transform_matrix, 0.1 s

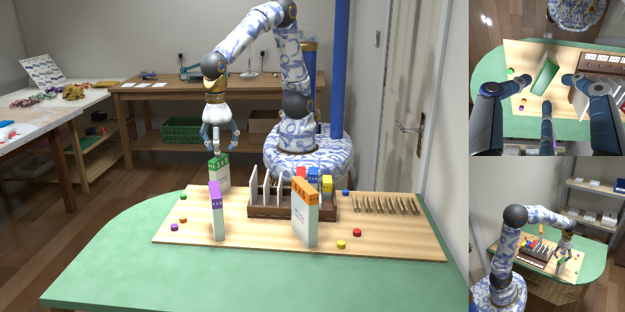R 391 -221 163, 0 0 -100, 40 91 0, 55, tips 0 -36 147, 31 17 147, -31 18 147. Base. Camera 1473 51 596, -91 -19 -38, -18 98 -5
matrix: -0.915 0.404 0.004 0.391 0.404 0.915 -0.001 -0.221 -0.004 0.001 -1.000 0.163; gripper: 0.055; thumb: 0.000 -0.036 0.147; index: 0.031 0.017 0.147; middle: -0.031 0.018 0.147
base: 0.000 0.000 0.000

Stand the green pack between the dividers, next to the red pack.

matrix: -0.918 0.396 -0.002 0.391 0.396 0.918 -0.007 -0.221 -0.001 -0.007 -1.000 0.157
